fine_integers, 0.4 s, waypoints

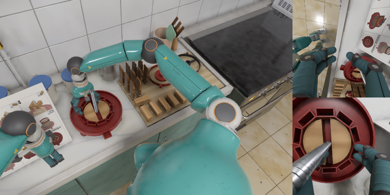R 536 -74 91, -14 10 -99, 35 93 4, 58, tips 0 -38 145, 12 37 147, -12 36 146. L 399 166 222, 2 -9 -100, 98 -19 4, 22, tips 0 20 145, 12 -19 147, -12 -19 146. Base. Camera 26 197 924, 33 -48 -81, -77 -64 6
53557,-7364,9132,-5314,-29375,-1100,5755,0,-3790,14521,1151,3721,14707,-1152,3628,14620,39949,16641,22164,23606,19484,-569,2207,0,2021,14529,1152,-1903,14652,-1151,-1890,14635,0,0,0

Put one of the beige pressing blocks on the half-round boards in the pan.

53548,-7382,12113,-5313,-29376,-1101,5841,0,-3753,14520,1152,3709,14714,-1152,3680,14623,39947,16639,22168,23606,19484,-569,2238,0,2026,14536,1152,-1940,14662,-1151,-1927,14646,2,0,0
